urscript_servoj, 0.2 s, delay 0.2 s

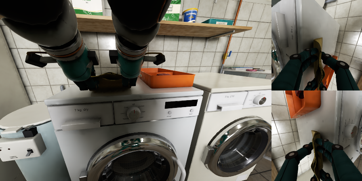R joints 148 33 -126 131 43 -76 -34, 509 -43 62, 83 0 -55, -55 1 -83, 1, tips 0 -13 147, 12 4 147, -12 6 147. L joints 142 42 -123 135 -142 80 140, 505 73 58, 82 1 -57, 57 1 82, 2, tips 0 14 147, 12 -5 147, -12 -4 147. Torso joints 399. Base. Head -10 18. Camera 190 -16 119, 94 -16 -31, -17 -99 0
servoj([2.5788, 0.5795, -2.1949, 2.2886, 0.7424, -1.3201, -0.5912]) # right
rq_move(253) # right
set_thumb([0.000, -0.013, 0.147]) # right
set_index([0.012, 0.004, 0.147]) # right
set_middle([-0.012, 0.006, 0.147]) # right
servoj([2.4710, 0.7336, -2.1393, 2.3621, -2.4760, 1.3899, 2.4432]) # left
rq_move(252) # left
set_thumb([0.000, 0.014, 0.147]) # left
set_index([0.012, -0.005, 0.147]) # left
set_middle([-0.012, -0.004, 0.147]) # left
set_torso([0.399])
set_base([0.000, 0.000, 0.0000])
set_head([-0.1730, 0.3133])

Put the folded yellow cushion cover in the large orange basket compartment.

servoj([2.5803, 0.6270, -2.1617, 2.2754, 0.7839, -1.2848, -0.6691]) # right
rq_move(255) # right
set_thumb([0.000, 0.020, 0.127]) # right
set_index([0.012, -0.020, 0.134]) # right
set_middle([-0.012, -0.018, 0.134]) # right
servoj([2.4959, 0.7668, -2.1295, 2.3505, -2.4350, 1.3322, 2.3968]) # left
rq_move(255) # left
set_thumb([0.000, -0.017, 0.128]) # left
set_index([0.012, 0.017, 0.134]) # left
set_middle([-0.012, 0.019, 0.134]) # left
